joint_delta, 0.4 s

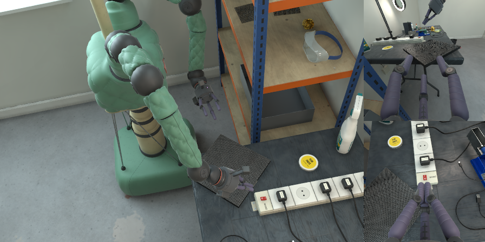R joints 69 37 16 75 73 35 20, 408 -726 139, 71 -7 -70, 27 -89 36, 2. L joints -19 79 42 70 121 74 9, 351 -304 70, 15 -99 -2, -92 -15 37, 58. Torso joints 285. Camera 228 -1363 1474, -1 60 -80, 98 -15 -12

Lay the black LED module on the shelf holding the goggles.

R500500500500501500499498 L418659451371585515603500
